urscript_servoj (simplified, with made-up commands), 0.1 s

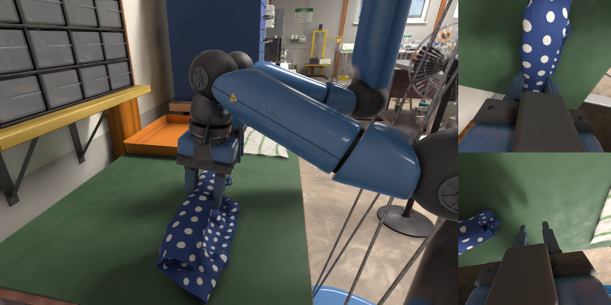R joints -3 -7 117 0 -110 12, 385 -201 840, 0 0 -100, -16 -99 0, 32. L joints -29 5 106 -2 -105 -71, 439 30 854, 11 -2 -99, -98 16 -12, 41. Torso joints 691. Base. Camera 366 434 1129, 6 -91 -41, -100 -6 -1
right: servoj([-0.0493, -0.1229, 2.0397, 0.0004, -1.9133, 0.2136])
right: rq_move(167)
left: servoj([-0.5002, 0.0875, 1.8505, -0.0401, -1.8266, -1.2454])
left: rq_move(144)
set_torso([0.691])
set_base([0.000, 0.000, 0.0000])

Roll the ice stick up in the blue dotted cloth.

right: servoj([-0.0486, -0.1227, 2.0386, 0.0009, -1.9130, 0.2131])
left: servoj([-0.4685, 0.1745, 1.6530, -0.0214, -1.7603, -1.2699])
left: rq_move(177)
set_base([0.000, 0.000, 0.0002])
